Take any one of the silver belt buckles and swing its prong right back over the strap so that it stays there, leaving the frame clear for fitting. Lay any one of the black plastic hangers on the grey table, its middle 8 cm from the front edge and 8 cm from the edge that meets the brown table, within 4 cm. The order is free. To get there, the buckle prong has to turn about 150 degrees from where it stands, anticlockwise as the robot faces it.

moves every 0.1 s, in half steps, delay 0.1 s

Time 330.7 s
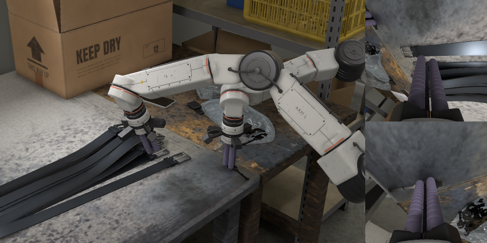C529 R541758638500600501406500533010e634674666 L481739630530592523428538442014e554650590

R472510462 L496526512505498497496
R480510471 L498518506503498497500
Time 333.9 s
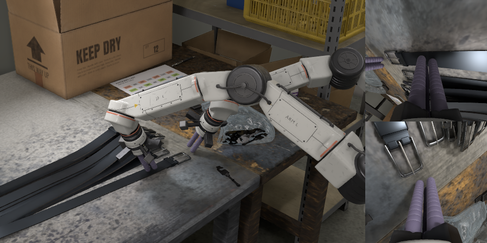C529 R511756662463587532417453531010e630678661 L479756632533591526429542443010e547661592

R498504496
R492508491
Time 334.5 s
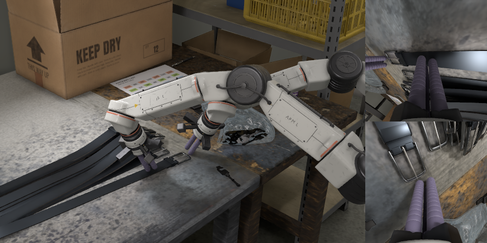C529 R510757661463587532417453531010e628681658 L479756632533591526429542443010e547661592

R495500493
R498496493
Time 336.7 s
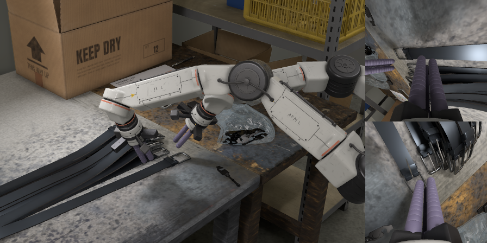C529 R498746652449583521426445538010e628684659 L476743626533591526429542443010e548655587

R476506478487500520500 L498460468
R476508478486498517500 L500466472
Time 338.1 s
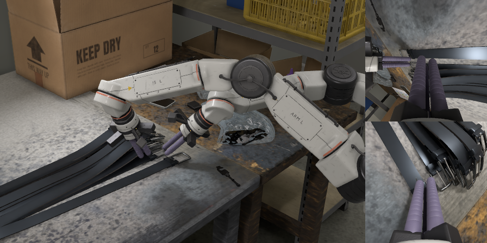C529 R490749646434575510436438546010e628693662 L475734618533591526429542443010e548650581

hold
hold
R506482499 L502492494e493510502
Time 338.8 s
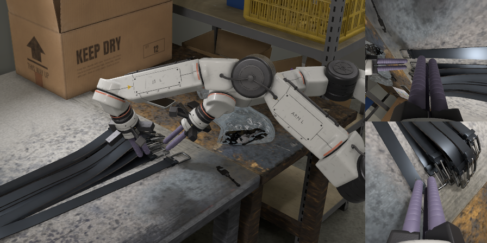C529 R491742646435575510436438546024e629688664 L474732615533591526429542443012e548649580

R555426508500500500535 L493488461500500500540e487506482
R561436510 L497490469500500500540
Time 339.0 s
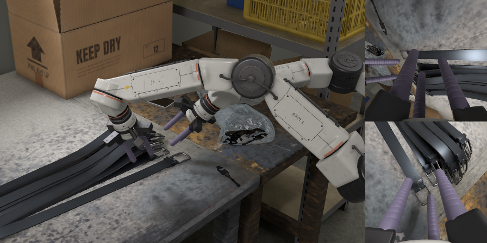C529 R496734646434575510436438546056e633683667 L473730611533591526429542443052e548648578

R562450509500500500540 L499494479500500500540
R551464507500500500531 L499496489500500500523
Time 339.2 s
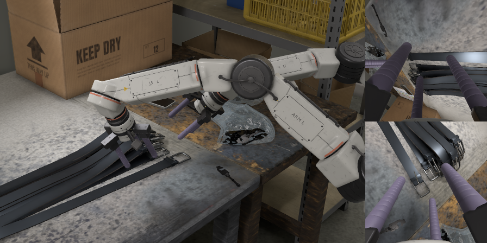C529 R502727647434574510437438546085e638677673 L473729607533591526429542443093e547648576

R537478504 L501498496
R522490502
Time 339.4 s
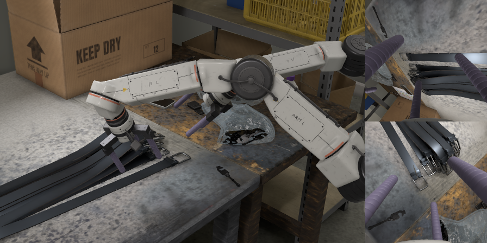C529 R508723648434574510437437546116e642673677 L472729606533591526429542443116e547648575

hold
hold
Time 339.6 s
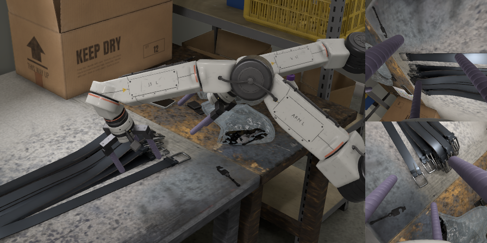C529 R510722649434574510437437546116e644672678 L472729606533590526429543443116e546648575

hold
hold
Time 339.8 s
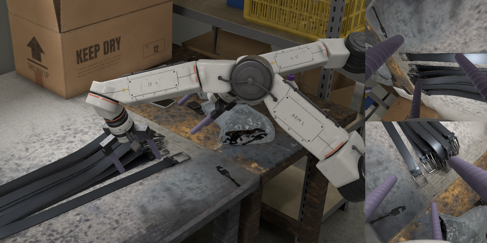C529 R510722649434575510437438546116e644672678 L472729606533591526429543443116e546648575

hold
hold
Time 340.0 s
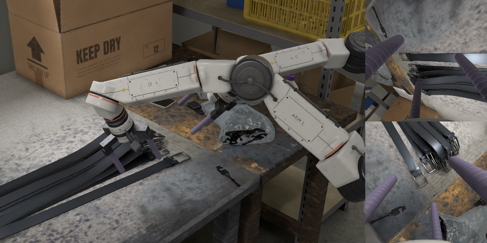C529 R510722649434575510436438546116e644672678 L472729606533591526429542443116e547648575

hold
hold
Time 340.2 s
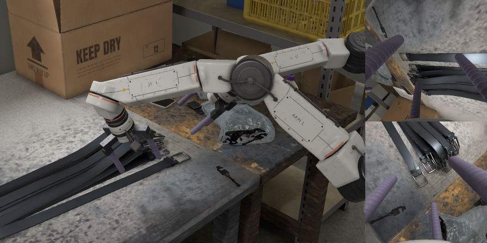C529 R510722649434575510436438546116e644672678 L472729606533591526429542443116e547648575

hold
hold
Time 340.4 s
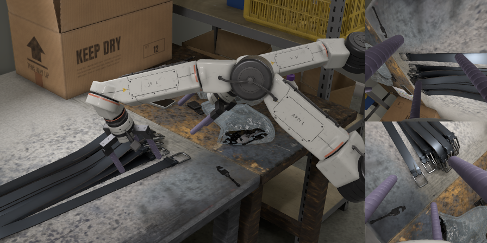C529 R510722649434575510436438546116e644672678 L472729606533591526429542443116e547648575

done
